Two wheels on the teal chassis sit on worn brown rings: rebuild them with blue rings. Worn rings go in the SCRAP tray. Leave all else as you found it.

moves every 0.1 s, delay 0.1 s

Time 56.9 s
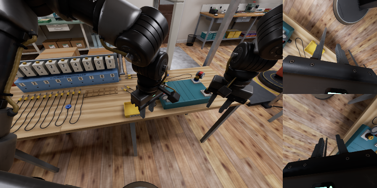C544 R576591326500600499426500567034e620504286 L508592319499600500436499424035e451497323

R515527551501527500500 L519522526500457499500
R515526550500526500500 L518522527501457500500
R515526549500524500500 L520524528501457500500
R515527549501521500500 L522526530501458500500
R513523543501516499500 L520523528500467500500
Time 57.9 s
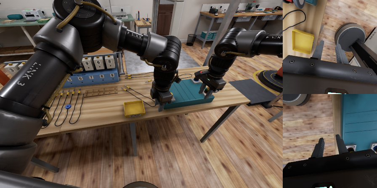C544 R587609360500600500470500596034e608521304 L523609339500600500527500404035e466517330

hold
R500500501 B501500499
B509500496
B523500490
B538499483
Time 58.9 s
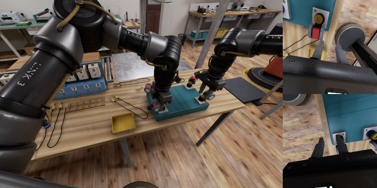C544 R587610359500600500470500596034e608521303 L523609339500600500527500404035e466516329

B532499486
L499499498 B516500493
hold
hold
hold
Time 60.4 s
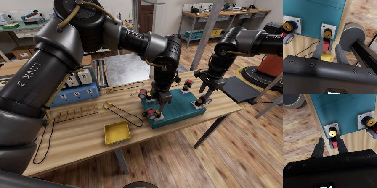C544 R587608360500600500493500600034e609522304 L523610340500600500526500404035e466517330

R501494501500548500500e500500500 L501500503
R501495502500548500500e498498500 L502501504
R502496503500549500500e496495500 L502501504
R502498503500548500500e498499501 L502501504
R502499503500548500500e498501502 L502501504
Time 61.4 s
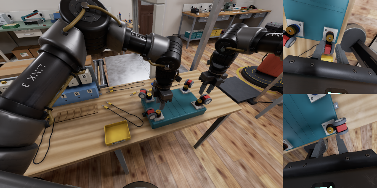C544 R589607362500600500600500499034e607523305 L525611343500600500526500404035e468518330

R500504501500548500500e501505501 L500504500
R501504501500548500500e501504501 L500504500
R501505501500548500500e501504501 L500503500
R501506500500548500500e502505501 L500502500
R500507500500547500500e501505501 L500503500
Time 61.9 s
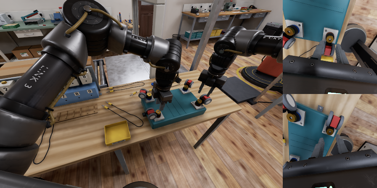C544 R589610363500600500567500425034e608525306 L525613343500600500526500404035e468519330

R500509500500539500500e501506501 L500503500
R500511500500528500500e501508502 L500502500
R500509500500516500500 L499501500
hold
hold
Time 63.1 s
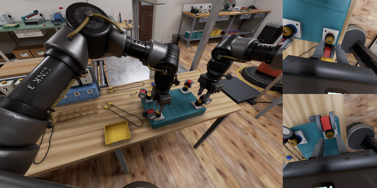C544 R590619363500600500529500404034e609532307 L524618343501600500530500405035e468524332

R500519500 L500520500
R500512500500500500497 L500513499500500500497
R501506500 L498506499
R503502501500503500500 L496502499500501500500
R503500500500520500500 L496500499500505500500
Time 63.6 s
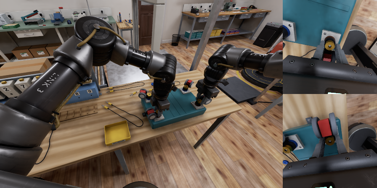C544 R590626363500600500529500404031e609536308 L524626342501600500530500405032e468529334

R502499498500539500500 L498500500500510500500
R501500497500550500500e505504498 L500499500500513500500
R500500497500553500500e503499498 L501499500500514500500
R499499498500553500500e501497499 L500499500500514500500
R498499498500553500500e502501499 L499500501500513500500
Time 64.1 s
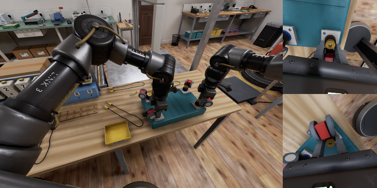C544 R590626362500600500460500408031e611537307 L523626342501600500512500401032e468527333

R498500498500553500500e501499499 L499500501500514500500
R498501498500553500500 L500500501500514500500
R498499498500553500500e499497500 L500500501500514500500
R498500498500550500468 L500500500500512500468
R498499499500533500500 L500499500500508500500
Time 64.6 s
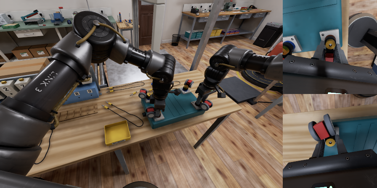C544 R590626361501600500403501475031e611537307 L523626343500600500488500401032e469526332

Re500500500
hold
R501499500500496500500 L499499500500497500500
R501499500500476500500 L500499499500480500500
R503499500500454500500 L500499498500461500500
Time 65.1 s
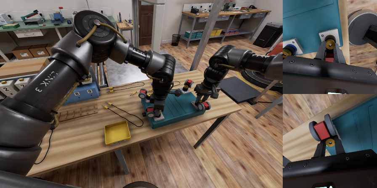C544 R589626361500600500400500491024e611537307 L523626343500600500487500401024e469526332

R503499501500440500500e496486499 L500499497500449500500
R503499502500436500500 L501499497500446500500
R502499502500436500500e495493501 L501499497500446500500
R502499503500437500500e498500501 L502499498500446500500
R501499503500438500500 L502499498500446500500
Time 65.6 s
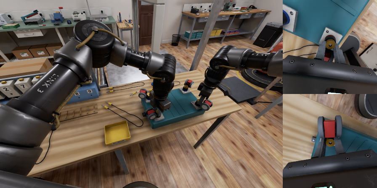C544 R591626362500600500455500411024e609533307 L524626342500600500567500426024e467532335

R500499503501438500500e497500502 L502499499500446500500e501507501
R499499503501437500500e498501501 L502499499500446500500e503500499
R498499503501437500500 L502499500500446500500e503500499
R498499502501436500500e498501502 L502499500500445500500e504498498
R497499502500437500500e499503501 L502499501500446500500
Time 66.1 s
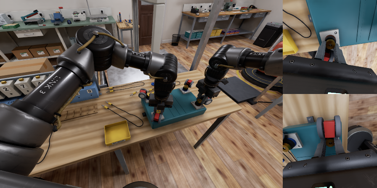C544 R590626364500600500557500418024e607532308 L525626341500600500600500509024e467534335

R497499501500437500500e500503501 L502499501500446500500e504498498
R497499500500437500500e499499500 L502499501500446500500
R497499499500437500500e499499500 L501499502500446500500e504497498
R497499498500438500500 L501499502500446500500
R497499498500438500500e500499500 L500499502500447500500e503496498
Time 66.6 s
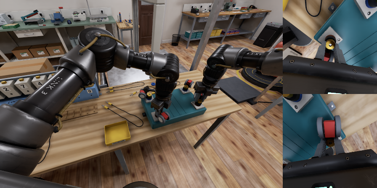C544 R589626364500600500599500512024e606532309 L526626342500600500553500585024e469535334

R497499497500438500500e502503500 L500499502500446500500
R498499497500438500500 L499499502500447500500e502498499
R499499496500438500500e501498499 L499499502500446500500e500501500
R500499496500437500500e502499499 L498499502500446500500e501498499
R500499496500437500500e503499499 L498499502500446500500e499500500
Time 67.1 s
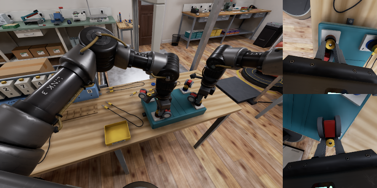C544 R588625363500600500537500593024e607532308 L526625343500600500463500593024e469534334

R501499496500438500500 L498499502500447500500
R502499497500442500510 L498499501500450500510
R502499498500460500508 L498499500500466500508
L499499500500484500500
R501499500500496499500
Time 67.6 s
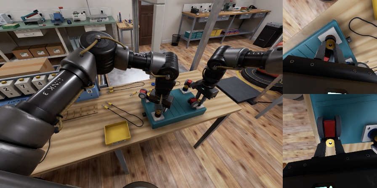C544 R588626362500600500452500588024e606529308 L525626344500600500410500543031e468538336

hold
hold
hold
hold
hold
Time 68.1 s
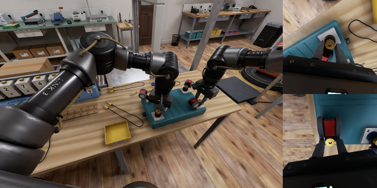C544 R588625362501600500451501587032e606529308 L525625344500600500409500541031e468538336

hold
R500500501500523500500 L503500499500523500500e504492497
R500500502500546500500 L504500498500546500500
R500501502500559500500 L504500497500560500500
R500500503501559500500 L502499497500560500500e505485495
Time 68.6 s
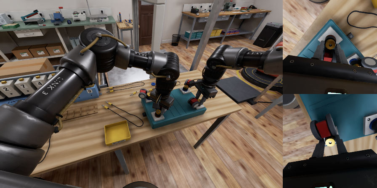C544 R588625363500600499498501600032e607532309 L526625344499600500439500580032e470534334

R500500503501560500500 L501500497500560500500
R501499503500560500500 L500499497500560500500
R502500502500559500500e501508501 L500500497500560500500e505484494
R502500502500560500500 L499499497500560500500
R503500502500560500500e500501500 L498500497500559500500
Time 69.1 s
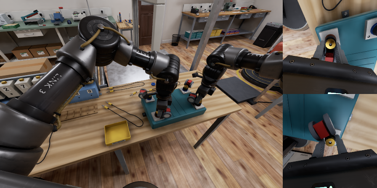C544 R588626364500600500585500553032e608538309 L526626342500600501538500593032e472527331

R503500501500559500500 L498500497500559500500
R502499500500559500500e501498499 L498500498500560500500
R502499499500560500500e503499499 L497500499500560500500e501492497
R503500499500560500500e502497498 L497499499500560500500e498498501
R503500499500560500500e503499498 L497500500500559500500e497500501
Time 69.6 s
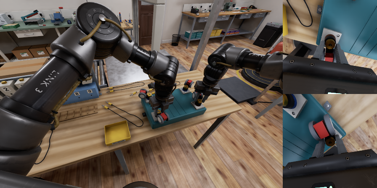C544 R590626364500600500589500455032e609538309 L525626341500600500599500516032e473522330

R502500498500559500500e503500498 L497500500500559500500e497500501
R502500497500559500500e503499498 L497500500500559500500e497500501
R502500497500559500500e503499498 L498499501500559500500e498499501
R501499497500560500500e503499498 L498500501500560500500e498500501
R500499497500561500500e502499499 L498500502500561500500e499499500
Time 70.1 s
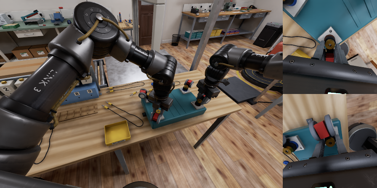C544 R591626363500600500508500400032e611537308 L524625342500600500565500424032e472522330

R499500497500560500500e502500499 L498500502500560500500e499501501
R498500497500559500500e501499499 L499500503500559500500e499501501
R498500497500559500500 L499500503500559500500e499502501
R498500498500560501500e501500499 L500500503500560500500e500502501
R498500498500560501500e500499500 L501500503500560500500e499502501
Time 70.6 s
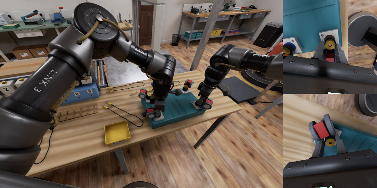C544 R590626362500600501419500441032e612538307 L523625343500600500469500405032e471522330

R497499498500560500500e499497500 L502500503500560500500e501502500
R496499499500559500500e499501501 L502500502500559500500e501502500
R496500500500559500500e498500501 L502499502500559500500
R497501500500557501468e498503502 L502500501500556500468
R498500500500538501500 L502500501500538500500
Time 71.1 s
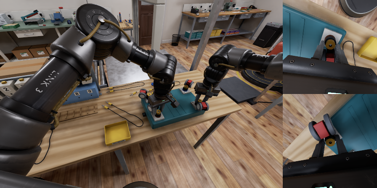C544 R589626361501600500407500538032e611537307 L525625344500600500403500476032e474521329

R500499500500513500500 L501499500500513500500
R501499500500481500500 L500499500500481500500
R502499499500456500500 L498499500500456500500
R503499499500441500500 L498499499500441500500
R503499500500439500500e496488500 L498499498500438500500
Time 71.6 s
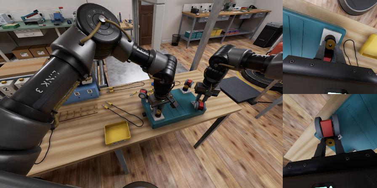C544 R589625361500600500400500503024e611536307 L524625344500600499417499444024e472523331

R503499500500440500500 L499499497500439500500
R503499501500439500500 L499499497500439500500
R503499502500439500500e497495500 L500499497501440500500
R502499502500439500500e499499500 L501499497501439500500
R502499502500440500500e499502501 L502499497500439500500
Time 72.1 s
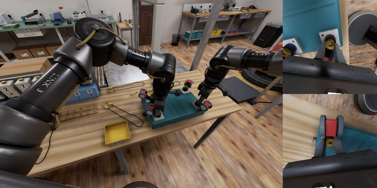C544 R590625362500600500446500416023e609532307 L523625343500600500506500400024e468531334

R501499503500439500500 L502499497500439499500
R501499503501439500500e498500501 L503499497501439499500e499507502
R500499503501439500500e499502501 L503499498500439500500e502502500
R499499503500439500500 L504499498500439500500e504496498
R499499503500439500500e497500502 L504499499501439500500e504500498
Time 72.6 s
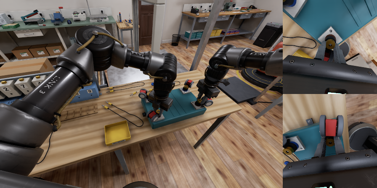C544 R590626363500600500546500411023e607532308 L524625341500600500590500456024e467534335

R498499502501439500500e499503501 L504499499501439500500e503498499
R498499502500439500500 L504499500500440500500e504502499
R498499501500439500500e498500501 L504499501500439500500e504498498
R497499501501440500500e500502501 L504499501501440500500e504499498
R497499500500440500500 L503499502501440500500e504498498
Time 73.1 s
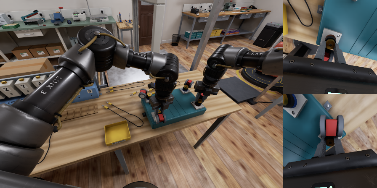C544 R589625364500600500600500495023e607533309 L526625341500600500584500555024e469534334

R497499499500439500500e499499500 L503499502500439500500e501501500
R497499499500439500500 L502499503500439500500e502499499
R498499498500439500500e502499499 L502499503500439500500e501501500
R498499498500439500500e502499499 L501499503500439500500e501500499
R499499497500438500500e503500499 L500499503500439500500e500498499
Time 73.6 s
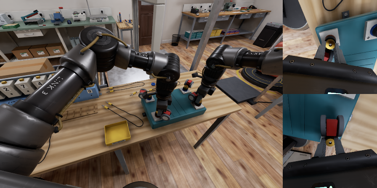C544 R588626363500600500555500584023e606532309 L526625343500600500494500600024e470535334

R499499497500438501500e503499498 L500499502500439500500e499499500
R500499497500439500500 L499499502500439500500
R500499497500439500500 L498499502500439500500e497504502
R501499497500443500510 L498499501500443500510
R501499498500461500508 L499499501500461500508e498502501
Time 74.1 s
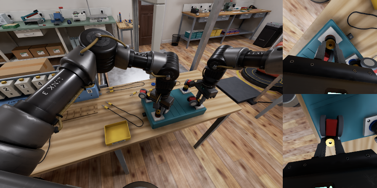C544 R588625362500600500456500590023e606529308 L525625344500600500412500547024e469536335

R500499499500482500500 L500499500500482500500
hold
hold
hold
hold
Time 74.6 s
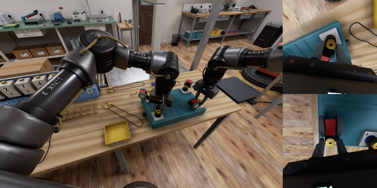C544 R588625362500600500443500582031e605528308 L525625344500600500406500533034e468536335

hold
hold
hold
R500500501500523500500 L500500499500523500500
R499500502500546500500 L501500498500546500500
R499500503500559500500 L502499498500559500500e506483494
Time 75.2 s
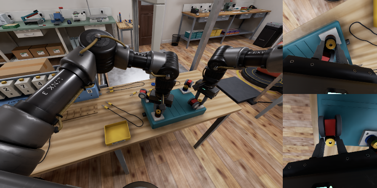C544 R588625362500600500459500591031e606530308 L525625344500600500414500550032e469535335

R500500502500559500500 L502499498500559500500
R501500503500560500500 L501499497500560500500
R501500502500560500500 L501500496500560500500
R501500503500559500500 L500500497500559500500e506484493
R502500502500559500500e501506501 L500500497500559500500
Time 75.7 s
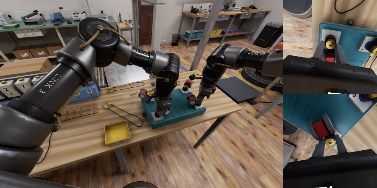C544 R588625363500600500557500582031e608536309 L526625343500600500498500600032e472527332

R502500501500560500500 L499499498500560500500
R502499501500559500500e500500500 L499499497500560500500
R503499501500559500500 L498500497500559500500e500495498
R503499500500559500500e501499499 L497500498500559500500e497499501
R503500499500560500500e502499499 L497500499500559500500
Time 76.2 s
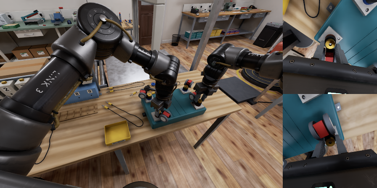C544 R589625364500600500600500495032e609538309 L526625341500600501584500554032e473522330

R502500499500560500500e502498498 L497500500500560500500e497498501
R502500498500560500500e503499498 L497499500500560500500e495500502
R502500497500560500500e504500498 L497500500500560500500e495502503
R502500497500560500500e503499498 L497500501500560500500e497500501
R501499497500560500500e503498498 L497500501500560500500
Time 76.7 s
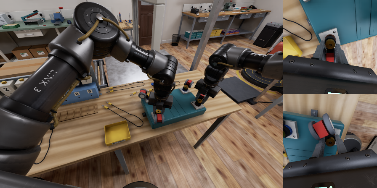C544 R590625363500600500547500412031e610537308 L524625341500600500590500456032e472522330

R500499497500560500500e503500498 L498500502500560500500e498500501
R500499497500560500500e502499499 L498499502500560500500e498501501
R499501497500560500500e502500499 L499500503500560500500e498503502
R498500498500560500500e501498499 L499500504500560500500e500501500
R498500497500559501500e501498499 L500500503500559500500e501500500
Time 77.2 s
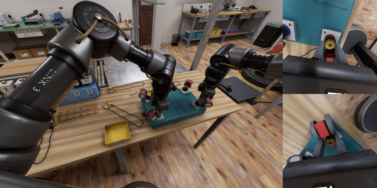C544 R590625362500600501449501414031e611537307 L523625343500600500509500400032e471521330

R498500497500560501500e501500500 L500500503500560500500e501501500
R498500498500560500500e500500500 L501499502500560500500e501502501
R497500499499560500500e499502501 L502500502500560500500e503501499
R496500500500560500500e498501501 L502500502500559500500
R496500500500556500468e498501501 L502500502500556500468
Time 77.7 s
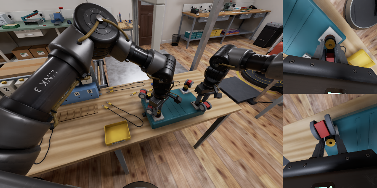C544 R589625361500600500400500499031e611537307 L524625344500600500419500441032e472521329

R498499500500538500500 L502499500500538500500
R499499500500513501500 L501499499500514500500
R501499500500481500500 L499499499500481500500
R502499499500456500500 L498499498500456500500
R503499500500443500500e497487499 L498499497500442500500
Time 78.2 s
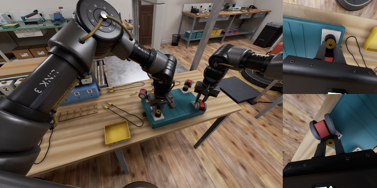C544 R589625361501600500403501525024e611536307 L524625344500600500407500464024e473521329

R503499500500440500500 L499499497500440500500
R503499501500440500500 L499499496500440500500
R503499501500439500500 L500499496500439499500
R502499502500440500500e499499500 L501499496500439499500
R502499502500440500500 L501499496500439499500
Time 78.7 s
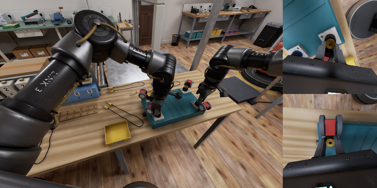C544 R590625362500600500429500429024e609532307 L523625343500600500482500402024e468528333

R501499502500441500500e500502500 L502499497500439499500
R501499503500440500500e499503501 L503499497500439499500
R500499503500440500500 L503499498500439499500
R499499503500439500500e498500501 L503499498500439500500e500506501
R499499503500440500500e498502501 L504499499500439500500e502503500
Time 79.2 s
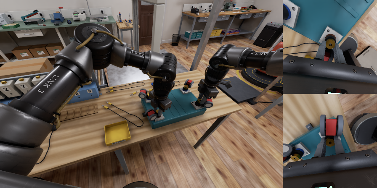C544 R591625363500600500524500403024e608532308 L524625341500600500575500433024e467534335

R498499502500440501500 L504499500501439500500e504497498
R498499502500439500500e498500501 L504499500501438500500e501502500
R498499501500439500500 L503499501501438500500e503499499
R497499501500440500500e499501501 L503499502501438500500e503498498
R497499500500439500500e499501501 L503499502501439500500e505497497
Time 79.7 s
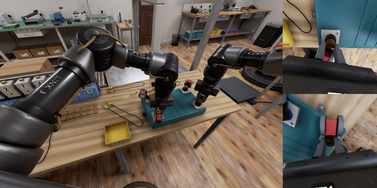C544 R590625364500600500595500470024e606532309 L525625341500600500596500529024e468534335

R497499500500439500500 L502499503501439500500e503501499
R497499499500439500500e500498500 L501499503500440500500e502500499
R498499498500440500500e501500499 L501499503500440500500e502501500
R498499498500441500500 L500499503500441500500e502499499
R498499497500440500500e502498499 L499499503500440500500e500499499
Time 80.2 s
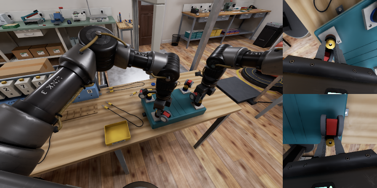C544 R588625364500600500575500567024e606532309 L526625342500600500524500597024e469534334

R499499497500439500500e504501499 L499499503500440500500e501500499
R499499497500439500500 L498499502500440501500e500499500
R500499497500440500500e500493498 L498499502500440500500e499501501
R501499497500440500500 L497499501500440500500
R501499497500443500510 L497499501500444500510
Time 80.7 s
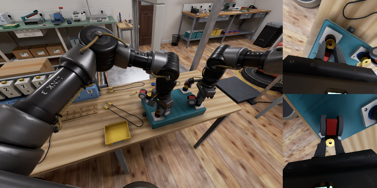C544 R588625362500600500481500598024e606530308 L526625344500600500429500571024e469535335

R501499498500462500508 L498499500500462500508
R500499499500483500500 L499499499500483500500
hold
hold
hold
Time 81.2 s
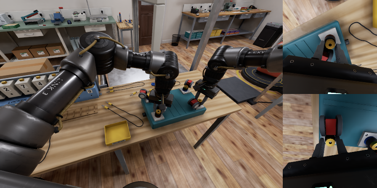C544 R588625362500600500440500580031e605528308 L525625344500600500406500533032e468538336

hold
L500500500
hold
hold
R500500501500523500500 L501500499500523500500e504492497
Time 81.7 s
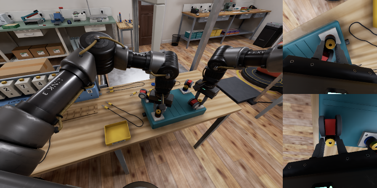C544 R588625362500600500440500580032e605528308 L525625344500600500406500533032e468538336

R500500502500546500500 L502500499500545500500
R500500502500558500500 L503500498500558500500
R500500502500559500500 L502499497500559500500e506485495
R500500503500560500500 L501500497500560500500
R500500503500560500500 L500499497500560500500
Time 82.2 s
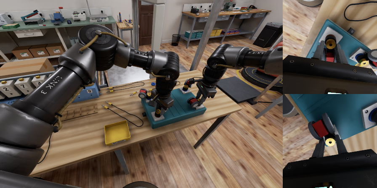C544 R588625363500600500516500599032e607534309 L526625343500600500458500591032e470531333

R501500503500560500500 L500500497500560500500e506484493
R502500503500560500500e502507500 L500500497500560500500
R503500501500560500500 L499500497500560500500
R503499501500559500500e500499500 L499499497500560500500
R502500501500560500500 L498499498500560500500e502489495
